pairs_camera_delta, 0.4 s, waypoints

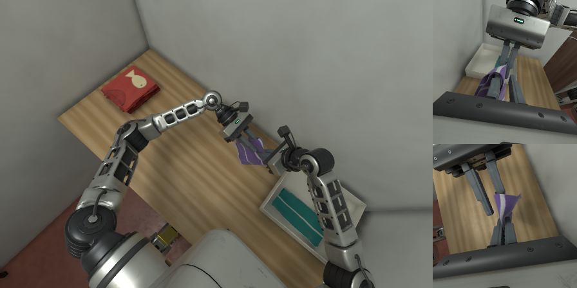R 158 33 667, -42 -6 91, 73 -62 30, 4. L 131 7 656, 69 70 18, -63 71 -31, 18. Base. Camera 1653, 8 -34 -94

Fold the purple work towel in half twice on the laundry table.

R: position x=+0 y=+0 z=+0 rotation rx=+0.1 ry=+0.1 rz=+0.2 grip=+1 | L: position x=-7 y=+2 z=+2 rotation rx=-0.1 ry=-0.2 rz=+0.1 grip=+1
